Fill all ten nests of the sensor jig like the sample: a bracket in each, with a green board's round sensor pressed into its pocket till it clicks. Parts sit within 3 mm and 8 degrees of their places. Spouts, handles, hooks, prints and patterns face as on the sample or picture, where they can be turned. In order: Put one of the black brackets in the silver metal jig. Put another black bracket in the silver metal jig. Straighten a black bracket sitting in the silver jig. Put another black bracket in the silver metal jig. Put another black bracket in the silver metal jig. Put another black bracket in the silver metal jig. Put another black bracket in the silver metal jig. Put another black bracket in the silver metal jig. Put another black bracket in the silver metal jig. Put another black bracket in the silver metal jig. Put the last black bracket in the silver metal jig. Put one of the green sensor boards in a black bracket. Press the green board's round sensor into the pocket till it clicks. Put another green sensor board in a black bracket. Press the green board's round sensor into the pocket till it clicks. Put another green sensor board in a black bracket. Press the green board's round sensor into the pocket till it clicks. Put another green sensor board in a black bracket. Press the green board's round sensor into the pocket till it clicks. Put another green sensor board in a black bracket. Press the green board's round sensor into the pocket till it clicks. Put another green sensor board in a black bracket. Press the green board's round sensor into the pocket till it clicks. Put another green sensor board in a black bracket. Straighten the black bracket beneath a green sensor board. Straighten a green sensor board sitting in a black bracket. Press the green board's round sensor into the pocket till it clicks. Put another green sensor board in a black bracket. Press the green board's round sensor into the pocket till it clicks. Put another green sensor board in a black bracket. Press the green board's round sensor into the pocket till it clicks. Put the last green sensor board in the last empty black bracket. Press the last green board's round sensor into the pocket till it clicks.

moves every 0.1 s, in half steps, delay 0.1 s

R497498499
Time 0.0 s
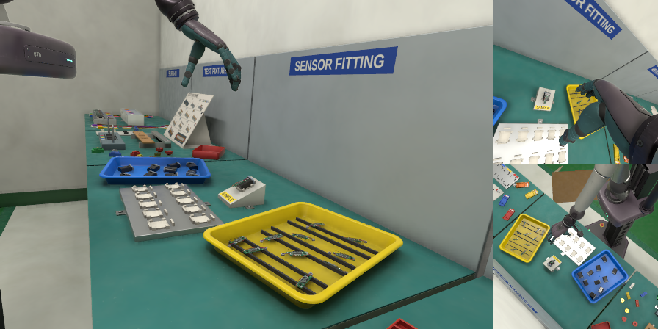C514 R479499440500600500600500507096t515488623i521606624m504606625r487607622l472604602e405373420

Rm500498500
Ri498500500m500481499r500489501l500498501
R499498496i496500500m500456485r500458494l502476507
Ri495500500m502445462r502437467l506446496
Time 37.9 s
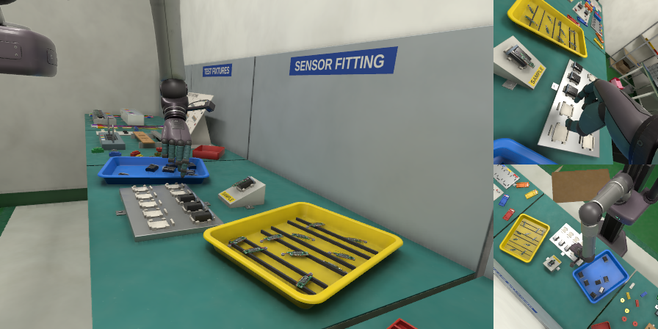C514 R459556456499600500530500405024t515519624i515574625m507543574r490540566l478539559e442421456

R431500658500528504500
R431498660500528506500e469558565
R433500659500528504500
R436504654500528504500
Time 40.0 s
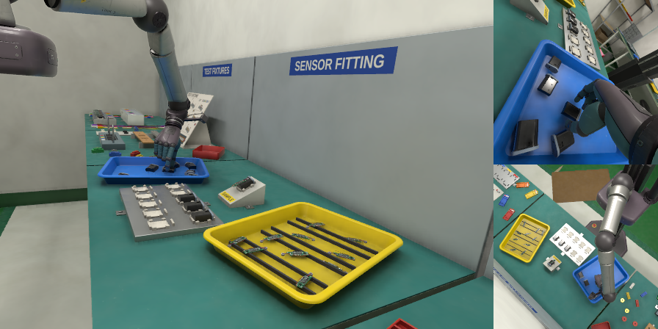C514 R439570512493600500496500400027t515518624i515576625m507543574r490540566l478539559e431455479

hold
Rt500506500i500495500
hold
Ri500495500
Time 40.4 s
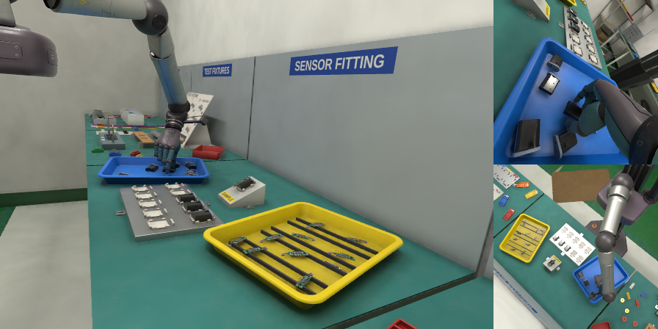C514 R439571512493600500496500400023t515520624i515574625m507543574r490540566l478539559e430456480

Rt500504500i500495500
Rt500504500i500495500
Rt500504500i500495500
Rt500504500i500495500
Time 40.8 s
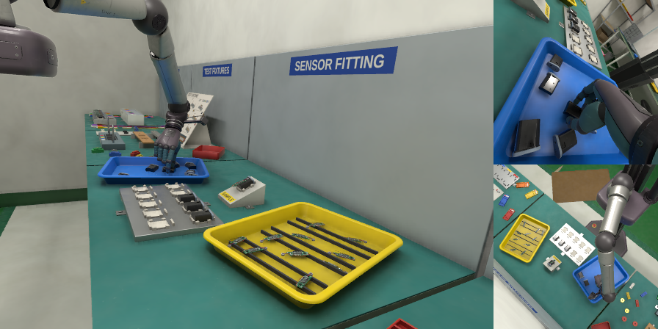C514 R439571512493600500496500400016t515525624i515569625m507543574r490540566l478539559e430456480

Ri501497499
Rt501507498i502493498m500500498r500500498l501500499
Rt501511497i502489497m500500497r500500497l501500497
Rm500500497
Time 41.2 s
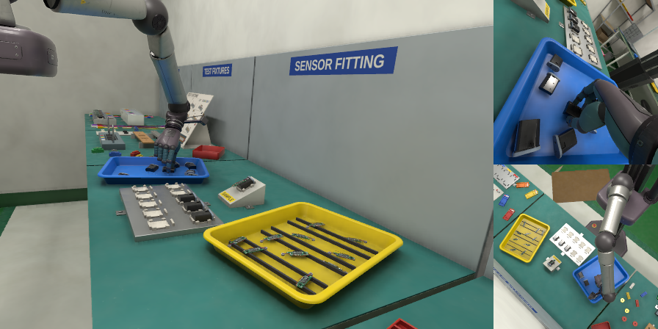C514 R439571512493600500496500400014t515526624i516567625m507543573r490540565l479539559e430456480

Rt501511497i501489497m500500497r500500497l501500497
Rm500500497r500500497
Rm500500497l500500498
Rm500500497r500500497l500500498
hold
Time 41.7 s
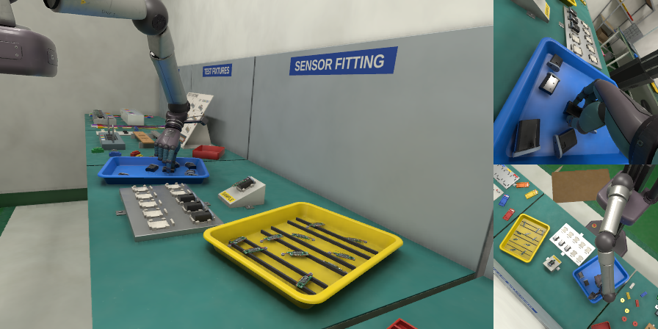C514 R439571512493600500496500400013t515527624i515567625m507543568r491540561l479539555e430456480

Rm500500497r499501497l500501498
R499488498
R499468498e497470499
R502440493500492500500m500501498r500501499l500501499
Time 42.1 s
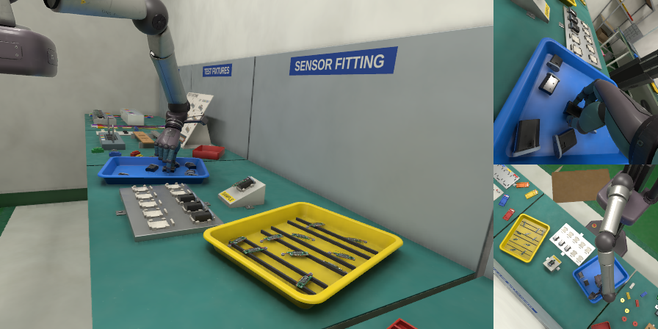C514 R439570512493600500496500400013t515527624i515567625m507544565r490541557l479541552e430454479

R505410483502478499500
R509410471502458499500
R513436459504438499500m500501499r500501499l500501499
R514470450504424499500
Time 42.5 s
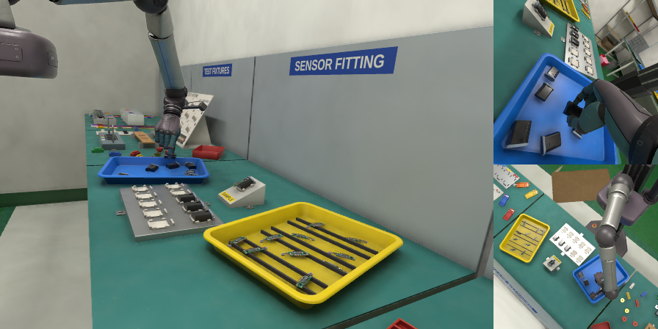C514 R441556508494600500516501401014t515527624i515567625m507545563r490542557l478542551e431438477

R515490448504416499500e487430488
R517496447504414499500e485434488
R517498447506414498500
R517498447506416498500
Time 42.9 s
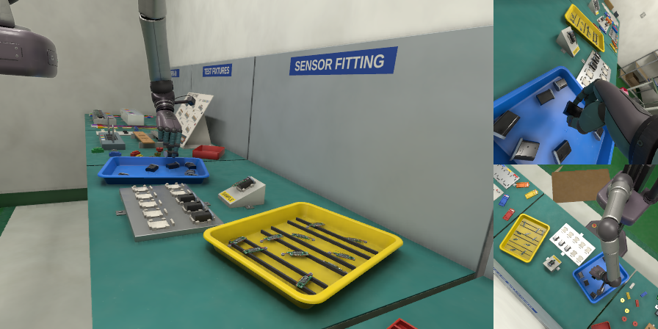C514 R444555500495600500562503421014t515527624i515567625m507545562r490542556l478542551e429427474

R516498445504416499500
R516498445504416499500
R517498447504414499500
R517498447504414499500
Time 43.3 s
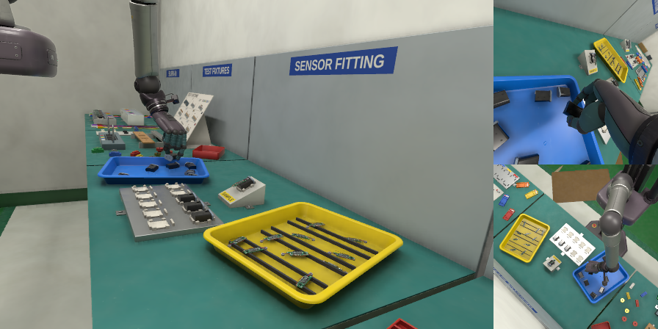C514 R446555492495600500589504455014t515527624i515567625m507545562r490542556l478542551e427420473

R517498447504414499500
R516498445504416499500
R516498445504416499500
R515498448504414499500
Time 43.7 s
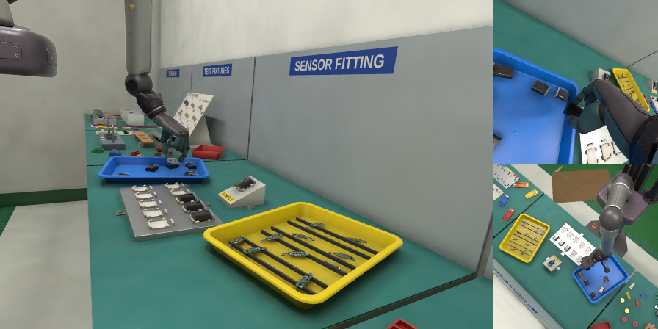C514 R450555483496600500600504504014t515527624i515567625m507545562r490542556l478542551e426415470

R514500450504412499500
R514500450506412498500
R515498449506414498500
R515498449506414498500
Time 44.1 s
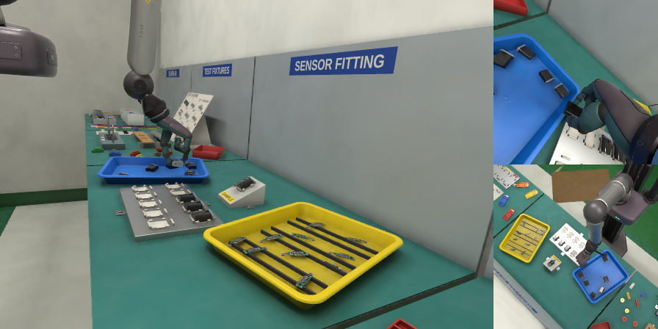C514 R452555474497600499585503552014t515527624i515567625m507545562r490542556l478542551e439415457

R517498449504414499500e567504358
R517498449504414499500e558504351
R518498451504418499500e548508341
R517498453504422499500e537512341
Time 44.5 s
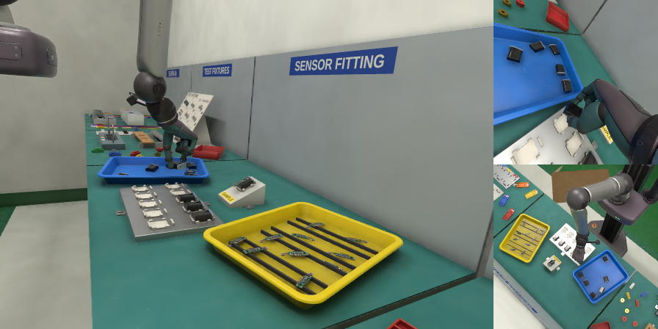C514 R455555465498600500545501589014t515527624i515567625m507545562r490542556l478542551e452416429

R518498457503428497500e523514368
R521498460503434497500e510506430
R520498461501434497500e499498498
R516500458501428497500e496498542
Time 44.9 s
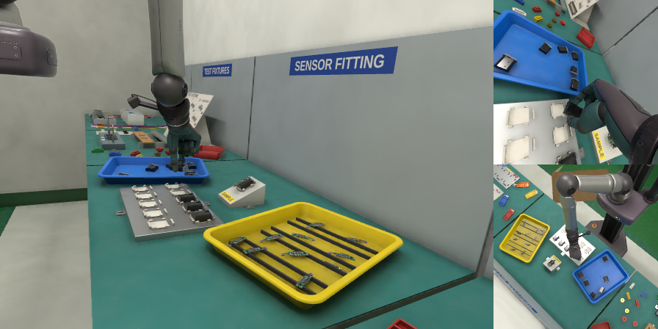C514 R458555457499600501507499600014t515527624i515567625m507545562r490542556l478542551e455417414

R512506453499420498500e499510556
R512522451500420500500
R509538456498434501500
R505552473498458501500
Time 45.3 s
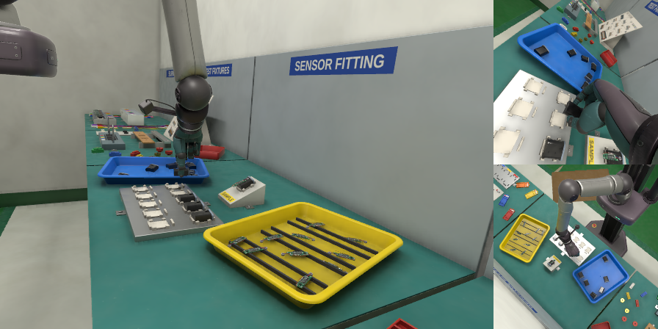C514 R460557451500600501467499594014t515527624i515567625m507545562r490542556l478542551e455419420

R501548487
R499532496500492500500
hold
hold
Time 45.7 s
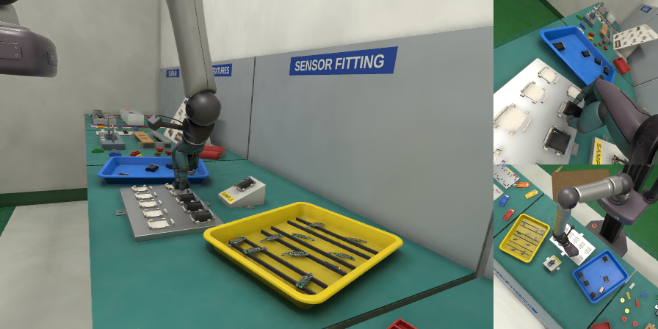C514 R461564448500600500454500589014t515527624i515567625m507545562r490542556l478542551e458427424

hold
R496506500
R496514500500502500500
R496518500
R497516499t502508498i501492498r500501500
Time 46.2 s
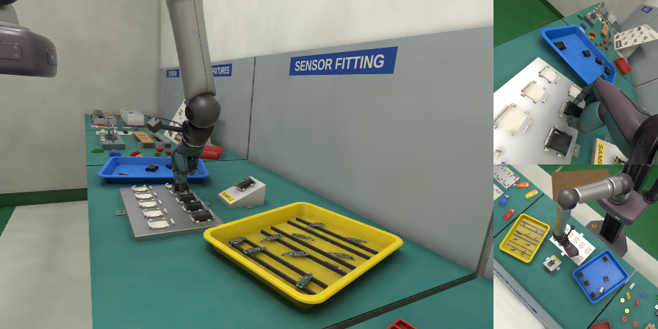C514 R461566448499600500455500589014t515527624i515567625m507545562r490542556l478542551e458429424

R497510499t500503500i500497500
Rt500499500i500501500r500499500
Rt499497500i500503500r500499500
Rt500495500i501505500
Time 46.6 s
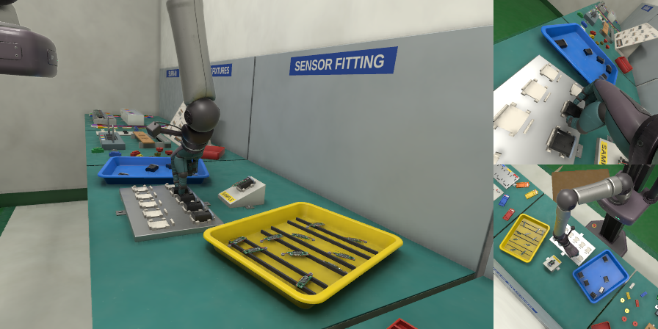C514 R461568448500600500455500589017t515525624i515569625m507545562r490542556l478542551e459430424

Ri500504500
Rt500497500m500499504r500500503l500499501
Ri500501500m500499506r500499504l501498505
R500496500t500499500i500501500r500499507l500499503
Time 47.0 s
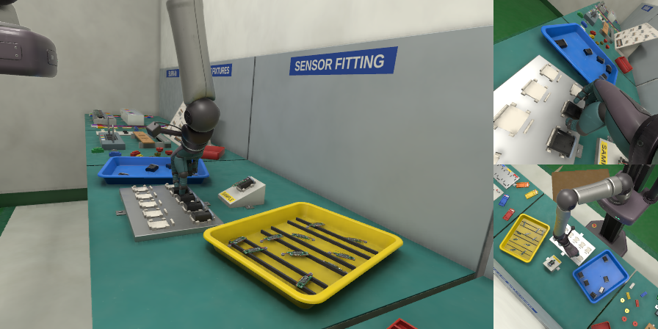C514 R460568448500600500455500589023t515521624i515572625m507545564r490542557l478542552e459430424

R500480500t500499500m499500506l501498505
R496460501500498500500t500497500i500503500m499500505r500499504l500499504
R475440513502484499500m500499505r500500502
R451434529502466499500m500500502r500500502l500500502e469438533
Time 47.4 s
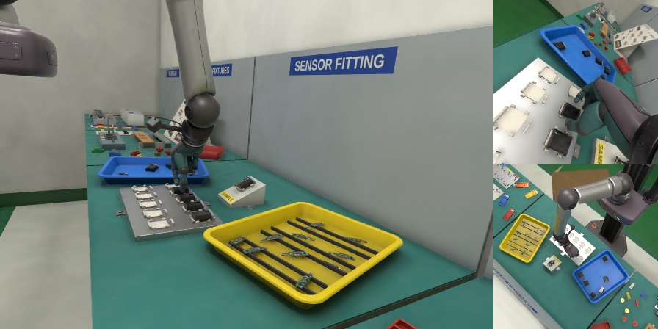C514 R460564449499600500454500589025t515519624i515575625m506544572r490540564l478539558e458428424

R416450550504444499500m500500502
R392472566504428499500l501500501
R377490576504418499500r500500501
R373498577504414499500
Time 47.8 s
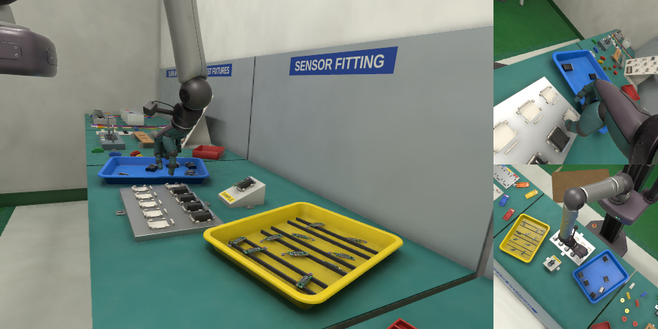C514 R447556457500600502428499570027t515518624i515576625m506544574r490540565l479539559e453419432

R371500578506412498500e449500611
R372500575506412498500e440502610
R376502574506416498500e430504611
R386508568506424498500e413508622
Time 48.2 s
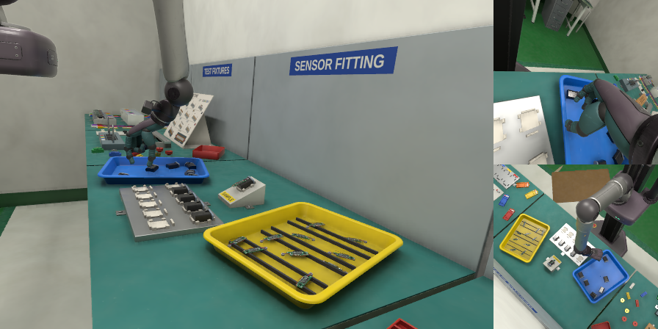C514 R425556471500600505403499525027t515518624i515576625m506544574r490540566l479539559e445419451

R416524550504444499500
R448538528502466499500
R479534508
hold
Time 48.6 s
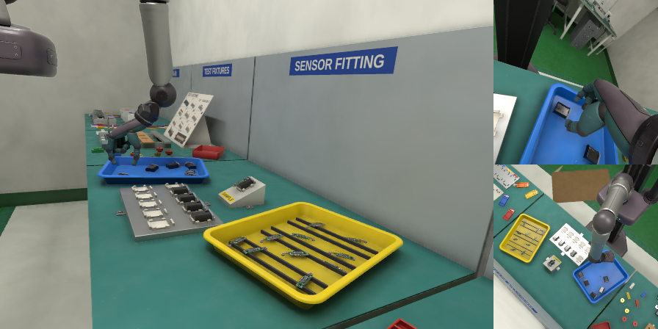C514 R411561480499600506400500493027t515518624i515576625m506544574r490540566l479539559e433422468

R499504498
hold
hold
R495508493t500503500i500497500
R493520486t500507499i500493499m500500498r500500498l500500499
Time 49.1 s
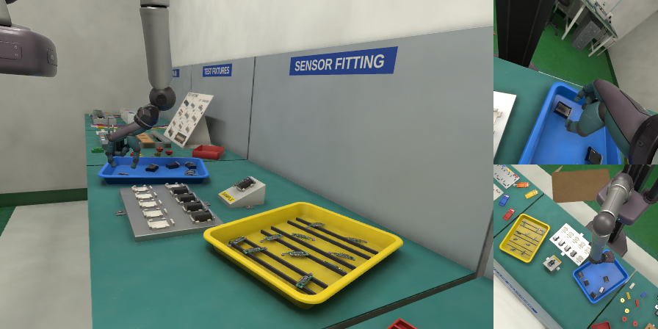C514 R411562480499600506400499493027t515518624i515576625m506544574r490540566l479539559e433424469

R492532484t500502500i500498500m500499500r499500500l500499500
R495538487t500499500m500500501
R497536492m500500501r500500501l500500501
R498532494
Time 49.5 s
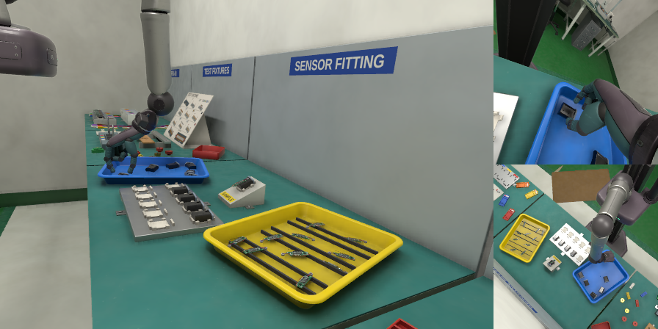C514 R410568478499600506400499493023t515521624i515573625m506543574r490540566l479539559e435430470

R499520496
hold
hold
Rt500505500i499495500
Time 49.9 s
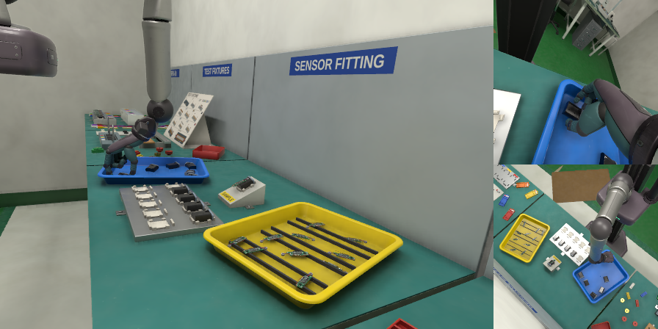C514 R410571478499600506400499493024t515520624i515573625m506543574r490540566l479539560e436432471

hold
Ri500495500
Rt500504500i500494500
hold
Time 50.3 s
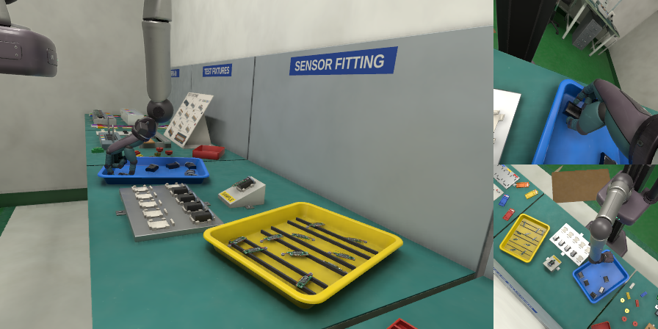C514 R410571478499600506400499493017t515524624i515569625m506543574r490540566l479539560e436432471

Rt500500501i500499500
Rt501503500i501496499l500500499
Rt501508498i502491497m500500497r500500497l500500498
Rt501512497i502488497l501500497
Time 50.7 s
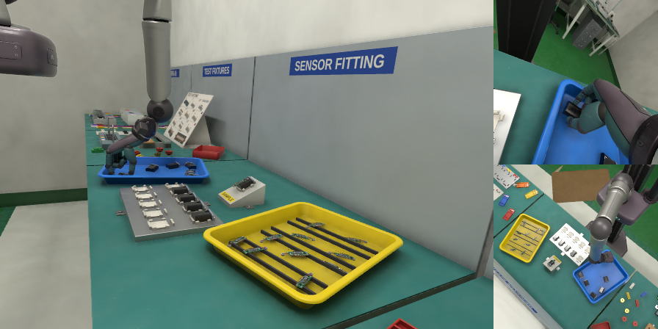C514 R410571478499600506400499493016t515524625i515567626m506543574r490540566l479539560e436432471

Rm500500497r500500497
Rt501512497m500500497r500500497l501501497
Rm500500497r500500497
Ri501489497m500500497r500500497l500500498
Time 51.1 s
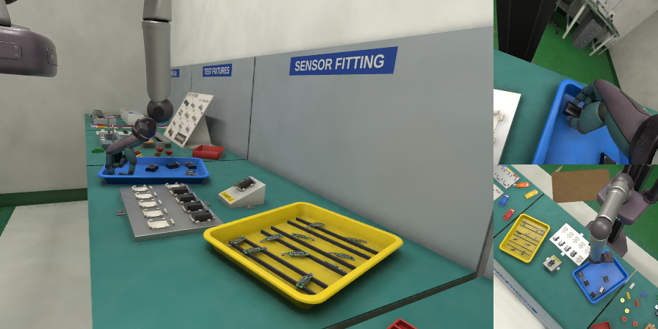C514 R410571478499600506400499493014t515526624i516566625m506544570r490540562l479539556e436432471

Rm500500497r500500497l500500498
hold
R499488498m500500497r500501497l500501498
R499468498
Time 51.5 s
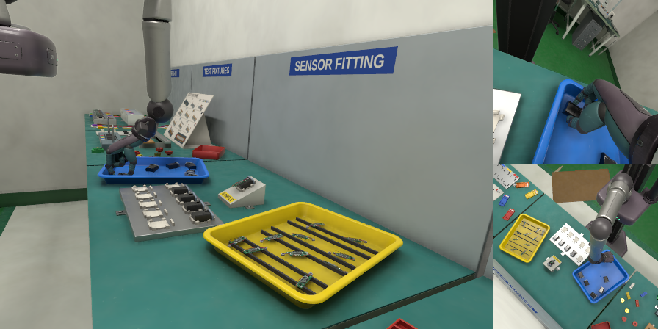C514 R410571478499600506400499493014t515526624i516566625m506544567r491540559l479540553e436432471

R511438494500508500500e497442475
R531410486498524501500m500501498r499501499l500501499
R559412476498546501500
R587440465497566503500
